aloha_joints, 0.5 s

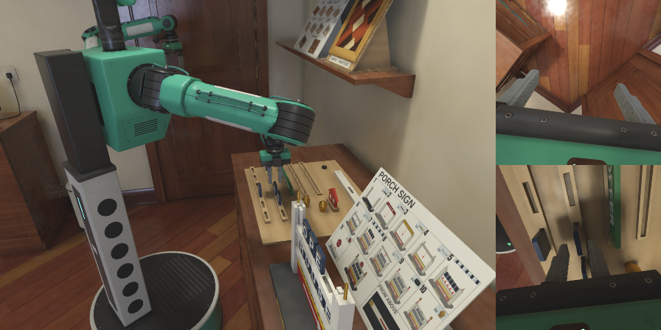R joints 70 69 -100 119 -111 69 0, 436 -347 83, 0 0 -100, 82 -58 0, 28. L joints 128 69 -111 115 108 -98 44, 477 376 434, 0 0 -100, 0 100 0, 110. Torso joints 670. Base. Camera -369 -1130 705, 58 68 -44, 74 -67 -5
[2.237, 1.210, -1.933, 2.003, 1.887, -1.717, 0.774, 1.00, 1.216, 1.205, -1.741, 2.078, -1.946, 1.203, 0.000, 0.25, 0.670, 0.000, 0.000, 0.000]

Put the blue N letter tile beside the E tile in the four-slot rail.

[2.237, 1.211, -1.933, 2.004, 1.887, -1.717, 0.774, 1.00, 1.174, 1.181, -1.753, 2.040, -1.983, 1.160, 0.005, 0.25, 0.670, 0.000, 0.000, 0.000]
